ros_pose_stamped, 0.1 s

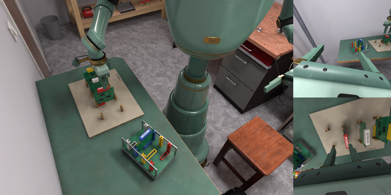R 217 -433 169, 1 0 -100, -82 -58 -1, 40. L 341 228 322, 61 -78 -15, -76 -53 -37, 110. Base. Camera 820 -164 810, -64 -8 -76, -12 99 0
right_pose: {position: {x: 0.2171, y: -0.4334, z: 0.1688}, orientation: {x: -0.888, y: 0.460, z: -0.004, w: 0.005}}
right_gripper: {position: 0.0402}
left_pose: {position: {x: 0.3409, y: 0.2284, z: 0.3225}, orientation: {x: 0.607, y: -0.455, z: 0.629, w: 0.168}}
left_gripper: {position: 0.1100}
base: {forward: 0.0000, left: 0.0000, turn_left: 0.000}

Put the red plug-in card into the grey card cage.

right_pose: {position: {x: 0.2090, y: -0.4414, z: 0.1574}, orientation: {x: -0.886, y: 0.463, z: -0.003, w: 0.001}}
left_pose: {position: {x: 0.3413, y: 0.2288, z: 0.3221}, orientation: {x: 0.607, y: -0.454, z: 0.630, w: 0.168}}
